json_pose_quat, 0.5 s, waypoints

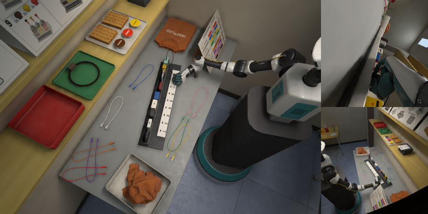R 629 -252 57, 95 9 -29, -7 99 9, 4, tips 17 33 106, 20 59 109, 6 45 63, -10 43 56, -22 42 51. Base. Camera 565 646 1352, 7 -45 -89, -98 -20 2
{"arm": {"position": [0.629, -0.252, 0.057], "rotation": [0.593, -0.001, 0.803, 0.057], "gripper": 0.004, "thumb": [0.017, 0.033, 0.106], "index": [0.020, 0.059, 0.109], "middle": [0.006, 0.045, 0.063], "ring": [-0.010, 0.043, 0.056], "little": [-0.022, 0.042, 0.051]}, "base": [0.000, 0.000, 0.000]}

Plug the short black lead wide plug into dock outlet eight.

{"arm": {"position": [0.628, -0.254, 0.048], "rotation": [0.593, 0.042, 0.803, 0.048], "gripper": 0.000, "thumb": [0.020, 0.043, 0.101], "index": [0.021, 0.048, 0.102], "little": [-0.021, 0.041, 0.051]}}
